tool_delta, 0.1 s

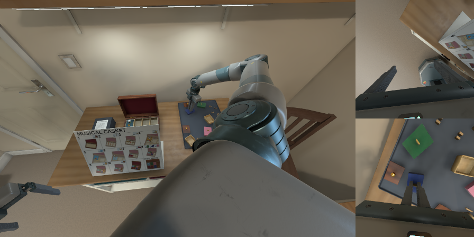R 105 730 664, -9 99 -5, 48 0 -88, 13. L -550 579 7, 0 100 0, 64 0 76, 128. Base. Head -50 52. Camera 769, 0 79 61, 100 0 0

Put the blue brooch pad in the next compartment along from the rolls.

R491501474500501495488 L500500500500500500500 B500500500
